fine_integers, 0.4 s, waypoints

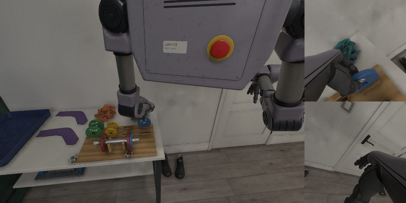R 531 -362 1147, 0 0 -100, 100 0 0, 96, tips 15 -12 123, 26 105 124, 5 106 125, -16 106 122, -40 102 103. L 427 336 903, -9 -3 -100, -91 -39 9, 9, tips 15 -34 124, 21 -58 125, 5 -58 126, -12 -58 122, -29 -54 110. Base. Camera -405 -18 1590, 82 28 -51, 31 -95 -2
53068,-36197,114665,-22212,-22216,14,9600,1501,-1205,12306,2592,10542,12444,500,10633,12532,-1610,10618,12174,-3972,10202,10319,42653,33613,90306,25606,-16879,-887,930,1476,-3385,12394,2140,-5796,12527,500,-5835,12554,-1176,-5820,12179,-2947,-5378,10953,0,0,0

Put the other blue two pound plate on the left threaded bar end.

53084,-36158,114679,-22210,-22216,6,9600,1499,-1201,12307,2591,10539,12445,500,10631,12533,-1610,10615,12175,-3972,10200,10320,42816,33687,97404,26749,-15927,-313,0,1987,-6846,10676,1937,-3857,11621,500,-4601,12022,-1174,-5251,11904,-2940,-5321,10948,-8,11,3
